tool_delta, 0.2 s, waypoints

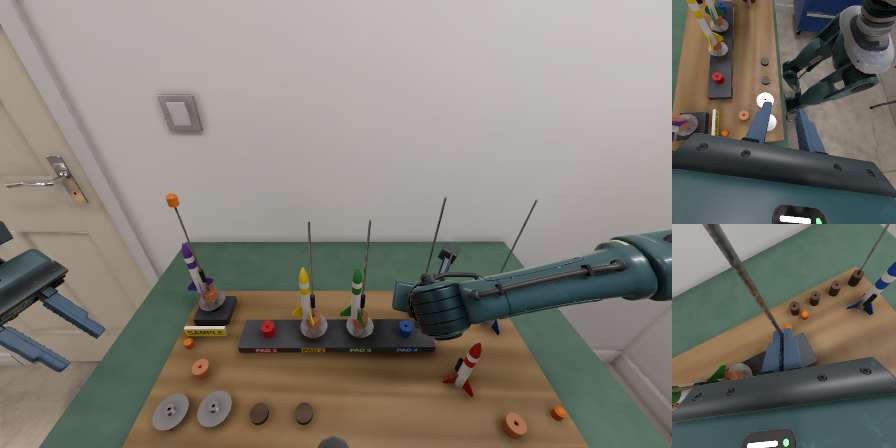R 170 432 363, 19 71 68, 97 0 -26, 2. L -325 318 191, 68 71 -18, -25 0 -97, 34. Base. Head 0 35. Camera 576, 0 57 82, 100 0 0

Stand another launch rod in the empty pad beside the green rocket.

R490485491501501500498 L500500500 B500500500
